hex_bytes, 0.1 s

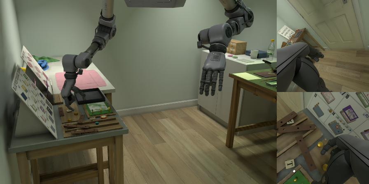R -316 524 1290, 46 87 17, -69 47 -55, 45, tips 15 5 122, 24 86 123, 5 44 75, -11 41 66, -27 37 59. L 269 329 981, 0 100 0, 43 0 90, 96, tips 15 12 123, 26 -105 124, 5 -106 125, -16 -106 122, -40 -102 103. Base. Camera 595, 0 33 94, 100 0 0

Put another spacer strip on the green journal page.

86585B80178E7B9757AA280182F7D47FC7D17D4800800800800800800800800800800800800800800800000800800800800800800800800800800800800800800800800800800
